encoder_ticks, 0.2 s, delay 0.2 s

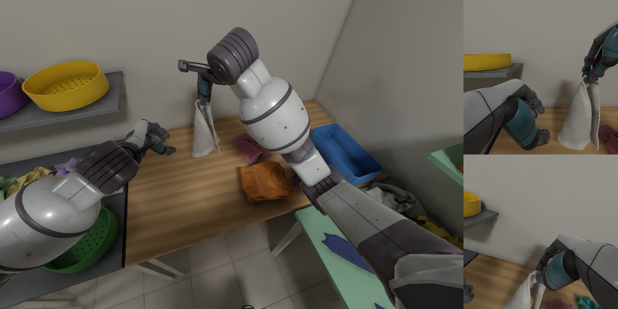R joints 58 15 -33 119 22 -99 48, 685 22 337, 12 26 -96, 99 3 14, 0, tips 22 56 152, 30 75 153, 5 70 154. L joints 36 50 -35 141 10 -80 93, 586 155 251, 41 -40 -82, -87 -46 -21, 37, tips 21 -29 153, 30 -86 154, 6 -87 155. Torso joints 526. Base. Head -7 51. Camera 155 -9 695, 62 -8 -78, -12 -99 0
2711,2221,1675,3402,2295,916,2595,0,22,56,152,30,75,153,5,70,154,2460,2612,1654,3649,2163,1135,3106,37,21,-29,153,30,-86,154,6,-87,155,526,0,0,2048,1969,2631

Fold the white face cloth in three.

2754,2197,1623,3368,2250,875,2707,0,26,85,137,29,58,146,7,59,148,2421,2500,1614,3629,1960,1048,3227,37,22,-29,153,30,-86,154,6,-87,155,525,0,0,2048,1968,2631
